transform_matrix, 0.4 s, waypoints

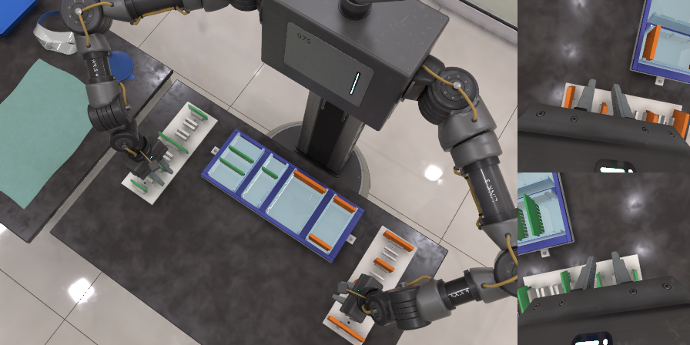R 480 -268 86, 0 44 -90, 100 0 0, 30. L 470 321 84, 0 -44 -90, -100 0 0, 30. Base. Camera 712 204 1454, -27 -18 -95, -57 82 1
right matrix: -0.001 1.000 -0.003 0.480 0.900 0.002 0.435 -0.268 0.435 -0.002 -0.900 0.086; gripper: 0.030
left matrix: 0.002 -1.000 0.001 0.470 -0.898 -0.002 -0.440 0.321 0.440 0.000 -0.898 0.084; gripper: 0.030
base: 0.000 0.000 0.000

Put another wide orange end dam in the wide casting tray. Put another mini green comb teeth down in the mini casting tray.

right matrix: -0.001 1.000 0.000 0.537 0.901 0.001 0.433 -0.335 0.433 0.000 -0.901 0.069
left matrix: 0.002 -1.000 0.002 0.536 -0.900 -0.003 -0.436 0.390 0.436 -0.001 -0.900 0.067
